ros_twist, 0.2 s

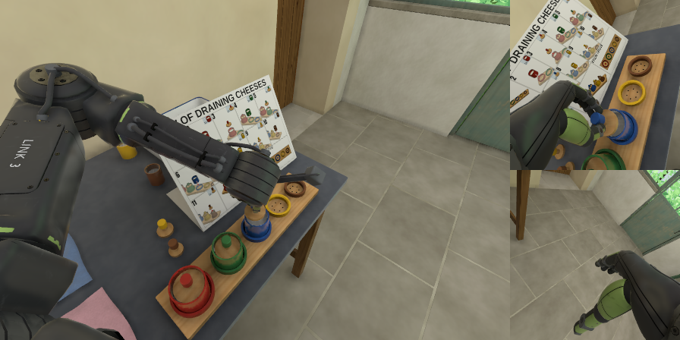R 156 -569 190, 0 0 -100, 100 0 0, 96, tips 15 -12 123, 21 106 124, 4 106 125, -13 107 122, -28 104 102. L 414 126 137, 0 0 -100, -91 -42 0, 15, tips 15 -32 124, 23 -62 125, 6 -62 125, -10 -43 56, -22 -42 51. Base. Head 18 45. Camera 98 23 575, 67 22 -71, 31 -95 0

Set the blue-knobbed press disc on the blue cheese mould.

right_twist: {linear: {x: 0.000, y: 0.000, z: 0.000}, angular: {x: 0.00, y: 0.00, z: 0.00}}
right_gripper: {position: 0.096}
right_thumb: {thumb_x: 0.000, thumb_y: 0.000, thumb_z: 0.000}
right_index: {index_x: 0.000, index_y: 0.000, index_z: 0.000}
right_middle: {middle_x: 0.000, middle_y: 0.000, middle_z: 0.000}
right_ring: {ring_x: 0.000, ring_y: 0.000, ring_z: 0.000}
right_little: {little_x: 0.000, little_y: 0.000, little_z: 0.000}
left_twist: {linear: {x: 0.007, y: -0.008, z: -0.018}, angular: {x: 0.00, y: 0.00, z: 0.00}}
left_gripper: {position: 0.000}
left_thumb: {thumb_x: 0.000, thumb_y: 0.000, thumb_z: 0.000}
left_index: {index_x: 0.000, index_y: 0.000, index_z: 0.000}
left_middle: {middle_x: 0.000, middle_y: 0.000, middle_z: 0.000}
left_ring: {ring_x: 0.000, ring_y: 0.000, ring_z: 0.000}
left_little: {little_x: 0.000, little_y: 0.000, little_z: 0.000}
cmd_vel: {linear: {x: 0.000, y: 0.000}, angular: {z: 0.00}}
head: {pan: 0.00, tilt: 0.00}
